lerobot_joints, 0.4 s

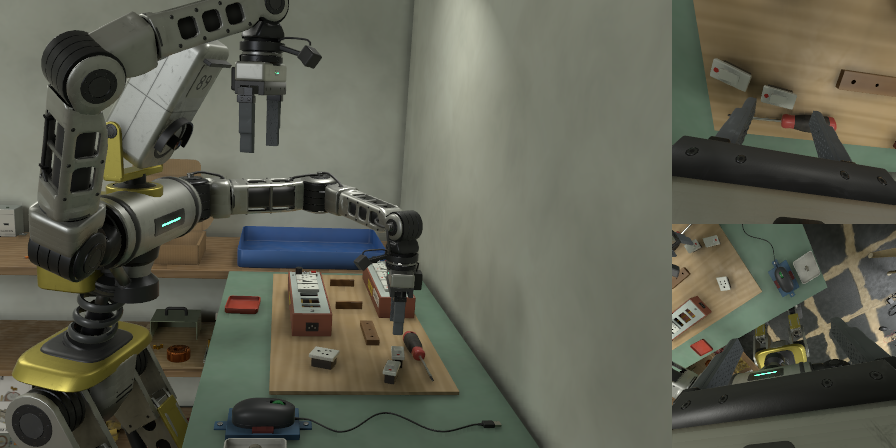R joints 162 20 -118 78 -27 109 -129, 323 -111 1291, 0 0 -100, 0 -100 0, 110. L joints 92 36 -96 79 -87 86 55, 526 199 901, -1 0 -100, -21 98 0, 67. Torso joints 366. Base. Camera 660 -1086 1390, -20 95 -22, 97 22 5
{"right_j1.pos": 161.8, "right_j2.pos": 20.5, "right_j3.pos": -118.3, "right_j4.pos": 77.7, "right_j5.pos": -27.3, "right_j6.pos": 109.4, "right_j7.pos": -129.2, "right_grip.pos": 100, "left_j1.pos": 92.4, "left_j2.pos": 35.8, "left_j3.pos": -95.9, "left_j4.pos": 79.0, "left_j5.pos": -87.0, "left_j6.pos": 86.2, "left_j7.pos": 55.0, "left_grip.pos": 61, "t1.pos": 366.4, "forward.pos": 0.0, "left.pos": 0.0, "turn_left.pos": 0.0}

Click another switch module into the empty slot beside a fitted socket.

{"right_j1.pos": 161.8, "right_j2.pos": 20.6, "right_j3.pos": -118.3, "right_j4.pos": 77.7, "right_j5.pos": -27.3, "right_j6.pos": 109.4, "right_j7.pos": -129.2, "right_grip.pos": 100, "left_j1.pos": 89.4, "left_j2.pos": 33.3, "left_j3.pos": -96.7, "left_j4.pos": 75.5, "left_j5.pos": -88.7, "left_j6.pos": 83.4, "left_j7.pos": 51.3, "left_grip.pos": 61, "t1.pos": 366.5, "forward.pos": 0.0, "left.pos": 0.0, "turn_left.pos": 0.0}
